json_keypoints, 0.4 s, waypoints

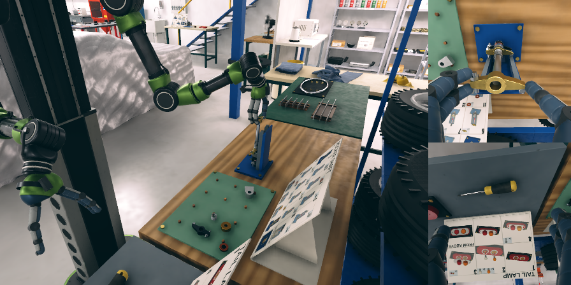R 335 -289 1079, 57 0 -82, 0 100 0, 126, tips 0 -75 146, 12 74 147, -12 74 147. L 530 461 1131, 10 -1 -99, 10 100 0, 67, tips 0 42 145, 12 -43 147, -12 -42 146. Base. Camera 875 -511 1581, -44 75 -49, 86 51 1
{"right": {"points": [266.7, -289.9, 1177.4, 335.6, -362.5, 1078.8, 335.2, -216.4, 1079.2], "thumb": [0.0, -74.9, 145.6], "index": [11.5, 73.7, 146.7], "middle": [-11.5, 73.7, 146.7]}, "left": {"points": [518.1, 462.7, 1250.2, 534.4, 504.8, 1130.7, 525.8, 418.0, 1130.8], "thumb": [0.0, 41.8, 145.2], "index": [11.5, -42.7, 146.6], "middle": [-11.5, -42.4, 146.4]}, "base": [0.0, 0.0, 0.000]}

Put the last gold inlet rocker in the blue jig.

{"right": {"points": [266.3, -289.9, 1177.4, 335.3, -362.4, 1078.8, 335.0, -216.3, 1079.4], "thumb": [0.0, -74.8, 145.6], "index": [11.5, 73.6, 146.8], "middle": [-11.5, 73.6, 146.8]}, "left": {"points": [517.8, 462.9, 1216.8, 533.4, 497.6, 1097.4, 526.3, 425.7, 1097.4], "thumb": [0.0, 32.6, 144.2], "index": [11.5, -34.7, 145.6], "middle": [-11.5, -34.3, 145.8]}, "base": [0.0, -0.1, 0.000]}
